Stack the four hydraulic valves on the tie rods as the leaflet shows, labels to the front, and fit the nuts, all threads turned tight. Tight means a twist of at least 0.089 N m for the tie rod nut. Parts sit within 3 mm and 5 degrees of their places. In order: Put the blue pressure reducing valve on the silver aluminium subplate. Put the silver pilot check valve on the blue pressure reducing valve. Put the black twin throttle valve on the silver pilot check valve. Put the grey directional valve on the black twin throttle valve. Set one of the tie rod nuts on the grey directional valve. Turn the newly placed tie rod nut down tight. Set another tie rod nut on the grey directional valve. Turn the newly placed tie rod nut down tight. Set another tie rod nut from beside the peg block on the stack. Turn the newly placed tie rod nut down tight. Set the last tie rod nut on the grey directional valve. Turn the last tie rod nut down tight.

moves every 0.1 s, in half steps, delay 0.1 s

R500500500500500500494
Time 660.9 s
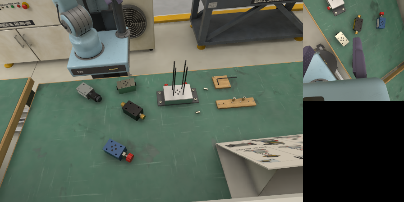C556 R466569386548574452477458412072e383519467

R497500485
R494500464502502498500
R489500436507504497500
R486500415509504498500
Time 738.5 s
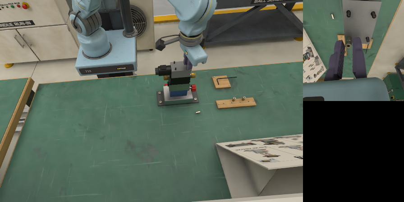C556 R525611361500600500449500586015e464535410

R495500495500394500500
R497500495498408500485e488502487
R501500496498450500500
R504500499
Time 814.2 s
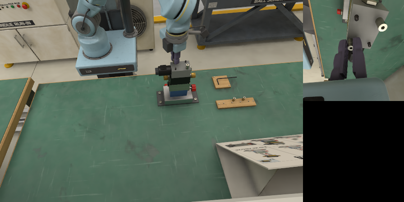C556 R516612366502600498535498406009e478536436

R483504521505566503500
R487504524505564503500
R491506525507564504500
R494506525507560504500
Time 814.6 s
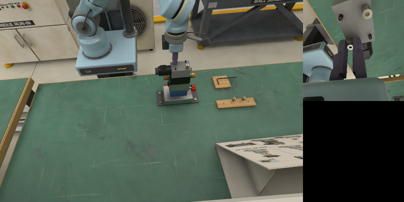C556 R515612366501600498488498401009e483540440

R496504526506536501500
R499504524506512501500
R499504524506502501500
hold
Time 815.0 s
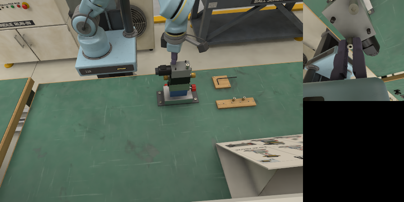C556 R515612366501600498471498404009e484541441

R501504525506504501500
R505506524506526501500
R507506524506550501500
R511506523506562499500e532530521
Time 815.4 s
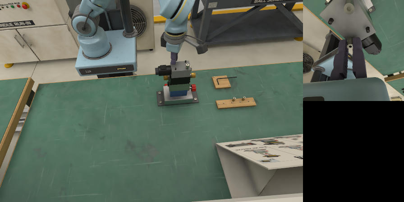C556 R514612366500600498453498412009e487543442

R514506519504564499500
R517506518504566499500
R517506516505564497500
R517506514503564497500
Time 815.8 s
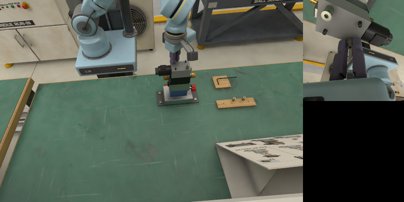C556 R514612366499600499417499444010e493550445

R519506514503560497500
R519506514503538497500
hold
hold
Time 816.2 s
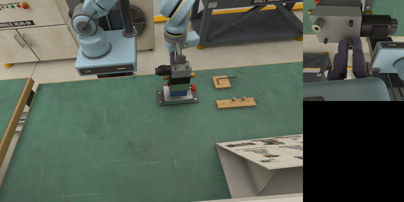C556 R514612366499600499405499470009e497554446

R520506513503514497500
R522506513503526497500
R522506511503530497500
R504500501500494500500
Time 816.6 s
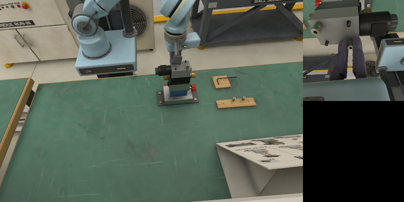C556 R514612366498600499401498485009e499557446

hold
hold
hold
hold
R501504504501500496500
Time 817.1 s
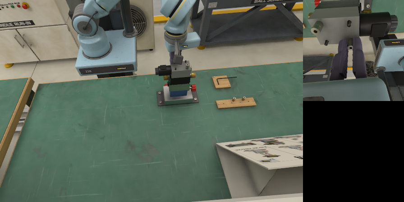C556 R514612366498600499403498477009e498555446

R497506503503492495510
R498506502503452497506
R500502498500410498500
R503496495498392500500
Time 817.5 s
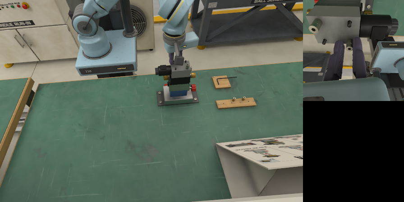C556 R514613366500600500411501454017e493550444

R505498495498386500500
R507498497498388500500
R507498497498388500500
R508498500500388500500
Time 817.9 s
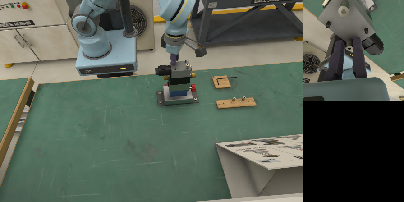C556 R515613365500600500487500401015e483540438

R508500500500396500485
R503498503500436500500
R499498506500478500500
hold
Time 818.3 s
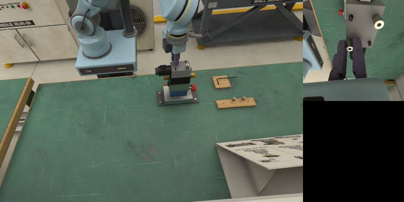C556 R516613366500600500537500407009e478537434

hold
R497500505500528500500
R494500511500556500500e519510527
R494500517502566500500
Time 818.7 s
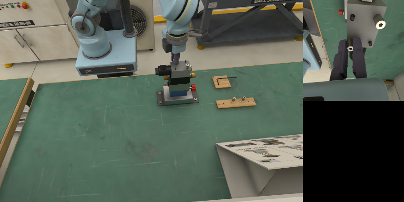C556 R516613366501600499525499403009e480538436

R495500521504568501500
R498500528504568501500
R503500533504568499500
R507500532506566499500
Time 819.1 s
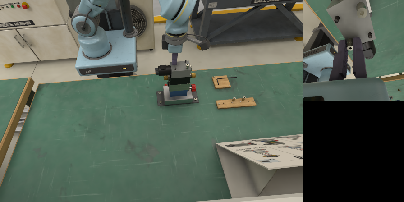C556 R515613366500600497469497405009e485541441

R512502531508564500500
R514502530507566497500
R519502527507568497500
R521502525507566497500
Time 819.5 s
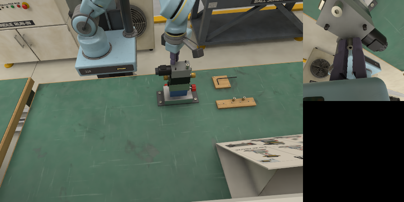C556 R514612366499600498433498426009e491547444

R524502522505566497500
R526502520505566497500e533538517
R527502518503560495500e530538515
R529502519503538495500
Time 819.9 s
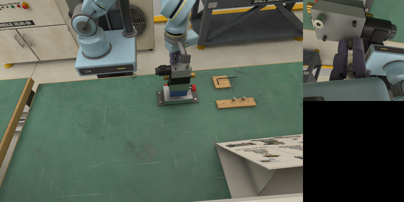C556 R514612366498600499406498466009e497554446

hold
hold
R517502514503500495510
R506500510503500495506
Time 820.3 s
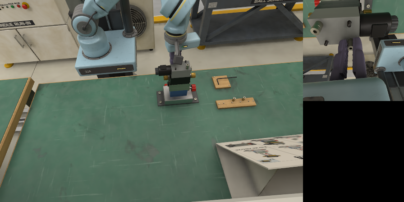C556 R514612366498600499403498477009e497555446

R501490506
R504478501501500496507
R534472493493496492500
R572474487485490486500
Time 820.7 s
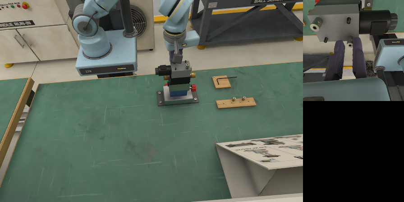C556 R514610366500600499403500476015e496554446

R614486484478484479500
R631508483476482476500
R601530477476484478500
R595546478475484482500
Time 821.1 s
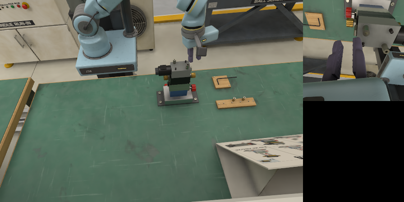C556 R535610362513598485407507464022e502561447

R592560483475484484500
R585564484475486484500
R582566483475486484500
R583570483472486486500
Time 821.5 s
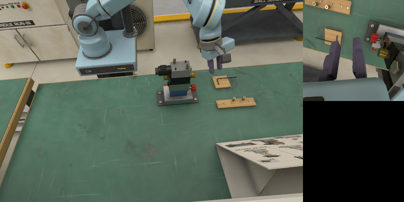C556 R554623358526592470413509452022e509575448

R582568483472486486500
R579568485472486486500e527580508
R569572484472488488500e525584509
R556576490472488488500e520580511
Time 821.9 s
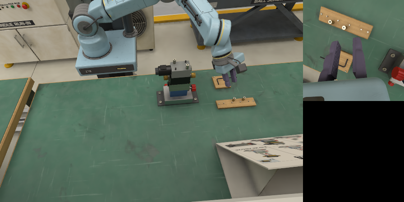C556 R571638354538581456419506441022e515592449

R534570493475490491500
R515558497481492492500
R504530501
R500510500
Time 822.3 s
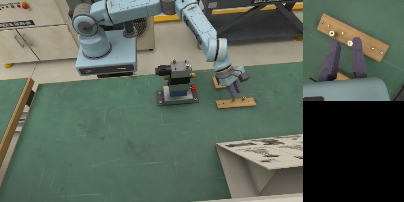C556 R577651353546571447424501435022e517602452

hold
hold
R504512501498500500497
R508526500
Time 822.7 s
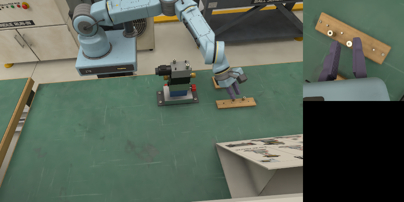C556 R578652353547571447424501435022e517603452

R508528502
R506520501
R503510503
hold
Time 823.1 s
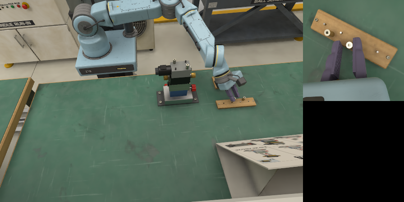C556 R579657353547570446424500435019e518606451

hold
R500500500500500500481
R500500500
hold
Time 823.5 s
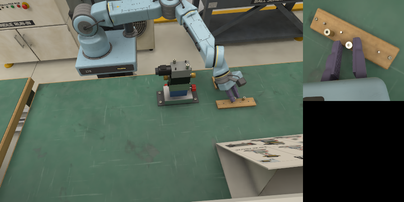C556 R579657353547570446424500435012e518606451

hold
hold
hold
hold
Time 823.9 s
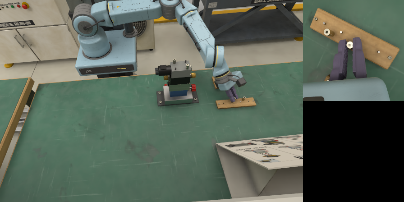C556 R579657353547570446424500435009e518606451

hold
R498478500
R496456501502498502500e498476502
R481434502503488507500
R467424503506476511500
